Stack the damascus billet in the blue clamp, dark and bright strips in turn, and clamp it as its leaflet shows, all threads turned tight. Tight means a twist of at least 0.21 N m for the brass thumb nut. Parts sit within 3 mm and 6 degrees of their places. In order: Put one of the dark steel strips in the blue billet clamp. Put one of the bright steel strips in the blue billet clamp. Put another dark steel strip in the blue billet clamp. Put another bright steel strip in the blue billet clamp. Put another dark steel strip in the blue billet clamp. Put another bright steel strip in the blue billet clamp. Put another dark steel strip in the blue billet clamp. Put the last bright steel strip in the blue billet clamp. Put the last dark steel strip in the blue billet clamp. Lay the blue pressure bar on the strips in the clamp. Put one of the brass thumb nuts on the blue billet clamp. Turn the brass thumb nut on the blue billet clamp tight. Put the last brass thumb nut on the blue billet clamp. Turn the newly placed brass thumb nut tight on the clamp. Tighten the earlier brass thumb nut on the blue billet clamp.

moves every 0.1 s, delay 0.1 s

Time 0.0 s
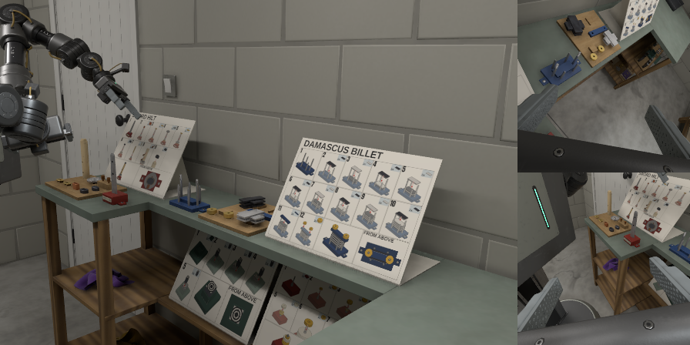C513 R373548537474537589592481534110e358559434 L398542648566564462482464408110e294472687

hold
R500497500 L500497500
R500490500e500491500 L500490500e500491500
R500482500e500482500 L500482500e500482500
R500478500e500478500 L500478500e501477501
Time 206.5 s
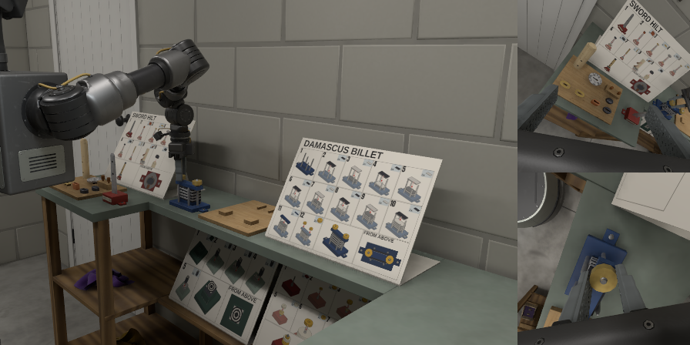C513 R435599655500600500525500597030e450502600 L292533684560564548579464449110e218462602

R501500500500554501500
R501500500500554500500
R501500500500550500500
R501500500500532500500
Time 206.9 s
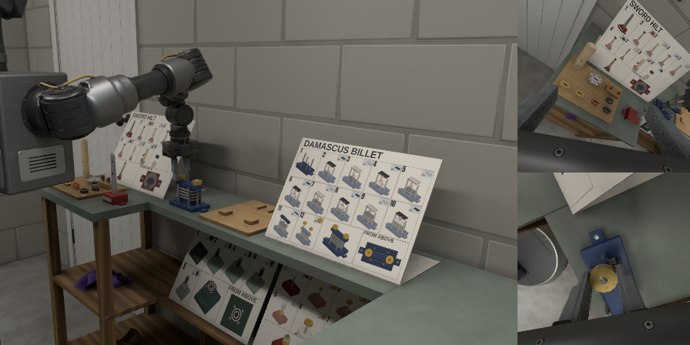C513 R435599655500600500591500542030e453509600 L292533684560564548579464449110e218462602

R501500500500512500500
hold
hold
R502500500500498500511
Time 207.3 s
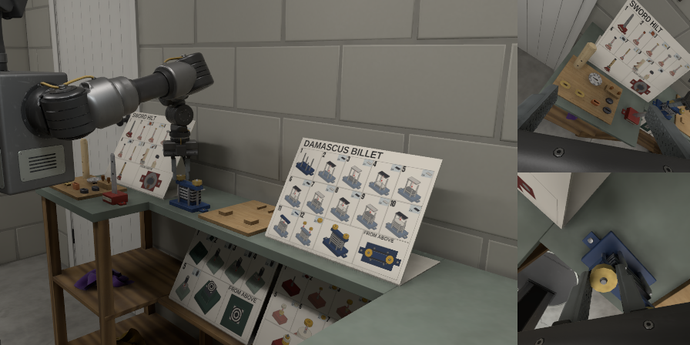C513 R435599655500600500597500523030e453510600 L292533684560564548579464449110e218462602

R502500500500493500500
R501500500500475500500 L500500500
R500500500500457500500
R500500500500449500500
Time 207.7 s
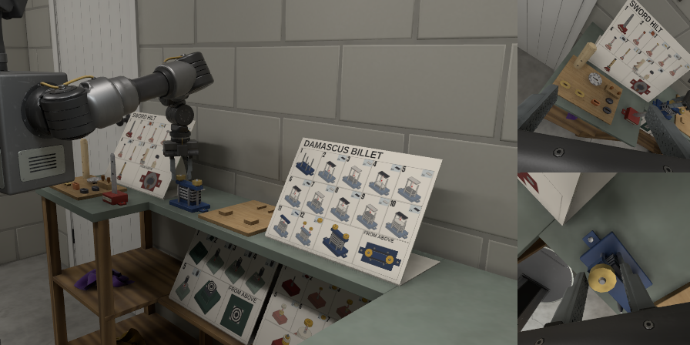C513 R436599655500600500592500538041e453509600 L292533684560564548579464449110e218462602

R500499500500447500500
R500499500500448500500
R499500499500447501500e492486502
R500500500500447501500
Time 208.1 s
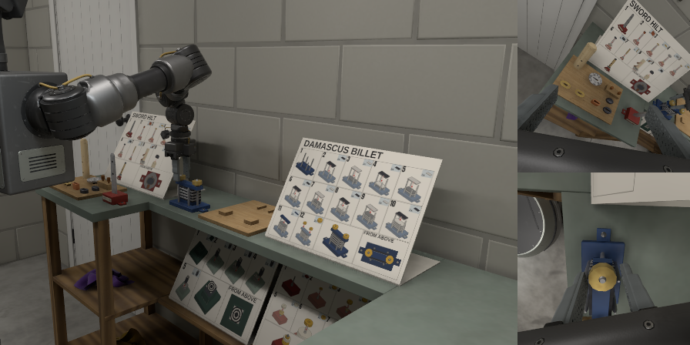C513 R435599655500600500542500591041e451504600 L292533684560564548579464449110e218463602

R500500500500451500500
R500500500500468500500
hold
hold
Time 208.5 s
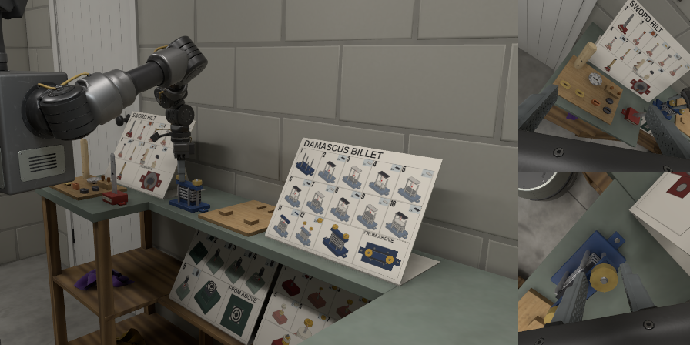C513 R435599655500600500477500597041e448500601 L292533684560564548579464449110e218462602

hold
R500499500500502500460
R500499500500507500500
R500500500500524500500
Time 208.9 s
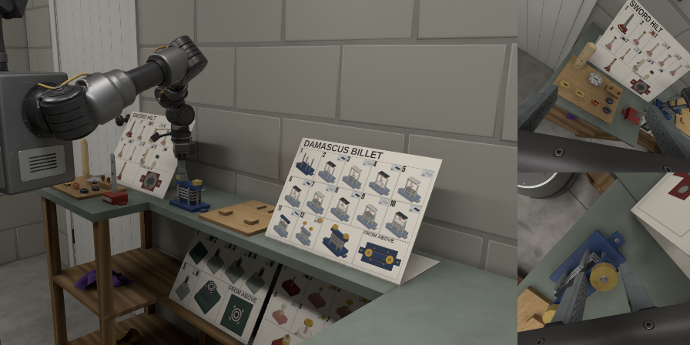C513 R436598655500600500478500598040e448500601 L292533684560564548579464449110e218462602

R500501499500542500500
R500501499500552500500
R500501499500553500500
R500501499500553500500
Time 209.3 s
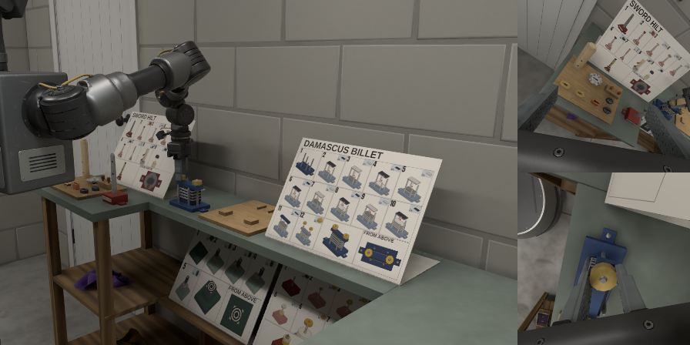C513 R435598655500600500537500593031e450503600 L292533684560564548579464449110e218462602

R500501499500553500500
R500501499500553500500 L501500500
R500501499500549500500
R500501499500531500500
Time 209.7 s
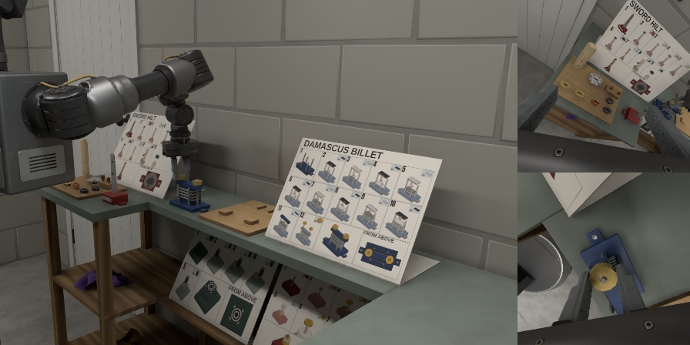C513 R435598655500600500594500534031e453509600 L292533684560564548579464449110e218462602

R500501499500512500500
hold
hold
R501500500500498500510
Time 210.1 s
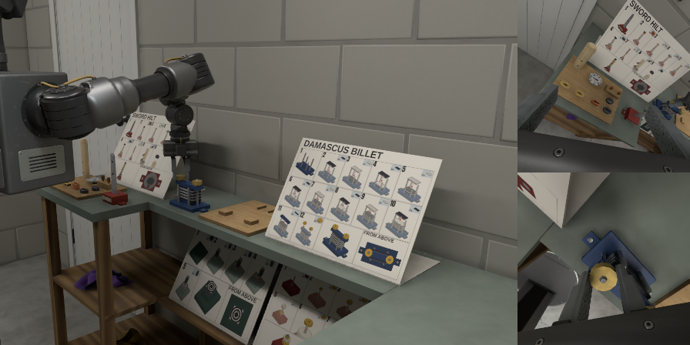C513 R435598655500600500597500523031e454510600 L292533684560564548579464449110e218462602

R501500500500492500500
R500500500500475500500
R500500501500456500500
R499499501500446500500e493487502 L499500499
